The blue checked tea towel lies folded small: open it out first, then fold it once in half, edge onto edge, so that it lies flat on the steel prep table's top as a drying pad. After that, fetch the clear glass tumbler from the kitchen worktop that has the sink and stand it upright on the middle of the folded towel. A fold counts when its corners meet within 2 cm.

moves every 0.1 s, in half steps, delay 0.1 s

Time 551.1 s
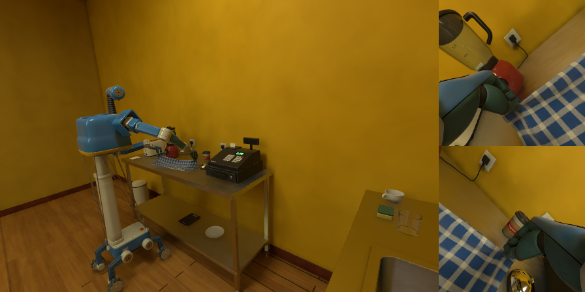C513 R429645752513597520552476582000t514538626i521550625m506549626e387561654 L321645817513597520448524418000t513460625i522450625m506449626e221617769

R485468480488500508500 L485470482489500506500
R489480487e507460508 L490480489493500505500
R494490494496500501500e505476507
Re502494506 L497496499
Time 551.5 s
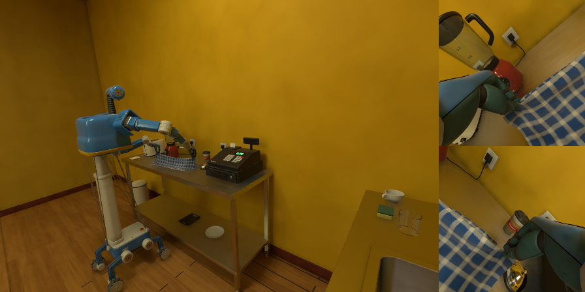C513 R426638747508599513553485583000t514538626i521550625m506549626e390549654 L318638812508599512447515416000t513460625i522450625m506449626e222616770

hold
hold
R497496499
hold
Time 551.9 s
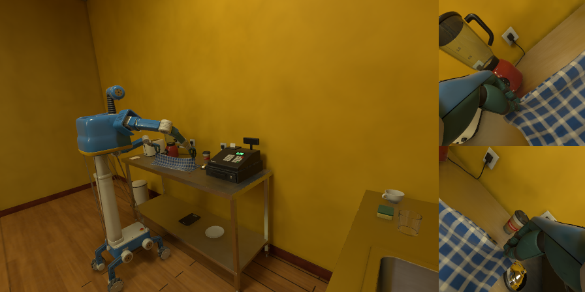C513 R426638747508599512553486583000t514538626i521550625m506549626e390548654 L318638812507599512447514416000t513460625i522450625m506449626e222616770

hold
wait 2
R499500503504498499500 L499502504503500497500
R502506506507498495500 L501506508506500494500
R506514513514500491500 L501514516514498491500
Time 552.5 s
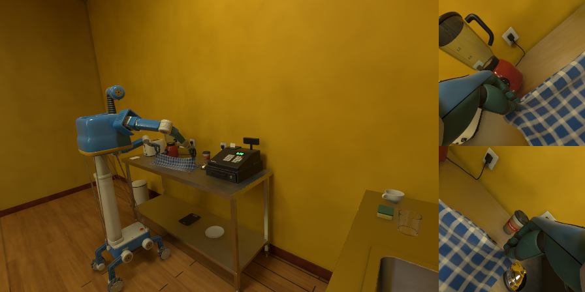C513 R426638747508599513553485584000t514538626i521550625m506549626e390548654 L319638813508599513447516417000t513460625i522450625m506449626e222616770

R511522519521500486500 L505522526521498486500
R515530520526500485500 L508530529526500483500
R518534521530500481500 L510538528528500482500
R517538519530500481500 L509540526528500482500
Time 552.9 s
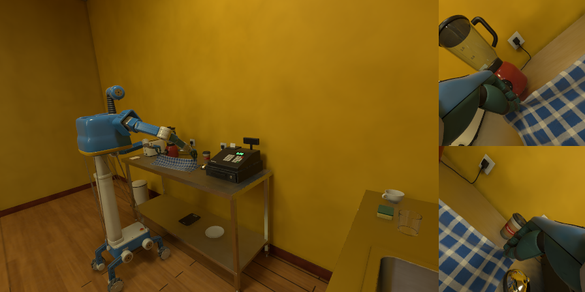C513 R429643751516595526550469581000t514538626i521550625m506548626e385564651 L321643818517595527450532419000t513460625i521451625m506449626e218617767

R516540516528500482500 L506540523526500483500e498508482
R510542511522500484500 L505542520523500486500
R506540506517502488500 L503540514519500489500
R504534505514502491500 L501536508514502491500
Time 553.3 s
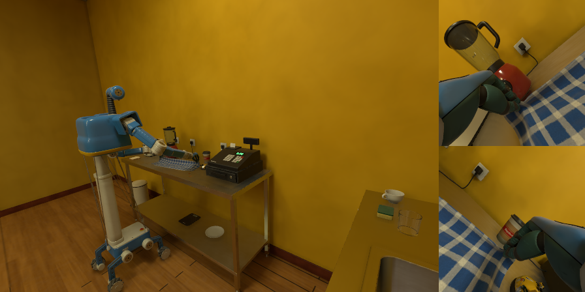C513 R434652756527586544545448573000t514538626i521550625m506548626e371591652 L324653824528585544455552427000t513461625i521451625m506450625e218619763

R501534502508502493500 L499534503509502495500
R498526501 L496528501
R497520499501500497500 L496522499
R497512499 L496514501
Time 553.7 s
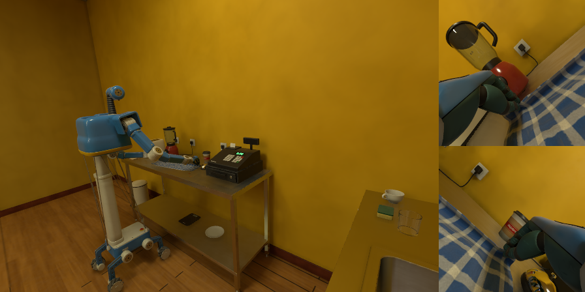C513 R434660756531581549543442569000t514538626i521550625m506548626e361602658 L324660825532581549457559432000t513461625i521451625m506450625e219619759

R497506499 L498506501
L496504501
hold
hold
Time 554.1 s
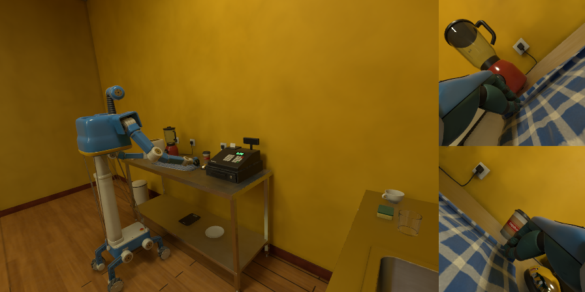C513 R434662756531581550543441569000t514538626i521550625m506548626e360604660 L324662825532581549457559432000t513461625i521451625m506450625e220619759

hold
R498498501495500504500 L496496501496498501500
R499494503490500508500 L497494503491498505500
R498490505482500510500 L499490504482500510500
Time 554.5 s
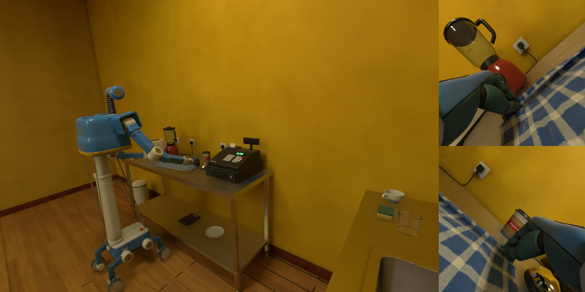C513 R434662756530583548544444570000t514538626i521550625m506548626e361603659 L324662825531582548457557430000t513461625i521451625m506450625e220619759

R498486505477500514500 L502486506476500515500
R498484505474500517500 L501484504472500518500
R498486501472500518500 L503484503474500517500
R499488496477500514500 L501488502481500511500
